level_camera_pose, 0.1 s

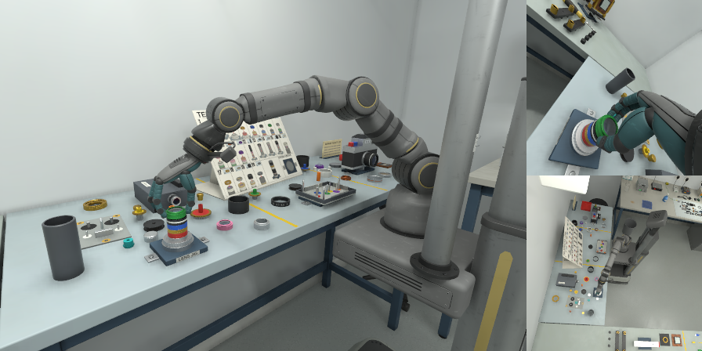R -175 224 529, -2 100 2, -94 -1 -34, 33, tips 13 14 104, 20 60 105, 6 60 105. Base. Camera 314, 0 27 96, 100 -2 0
R456556382498600502406499466033t500500500i500500500m500500500 B500500500

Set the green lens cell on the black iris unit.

R456557382498600502406499466023t501504499i499498500m500498499
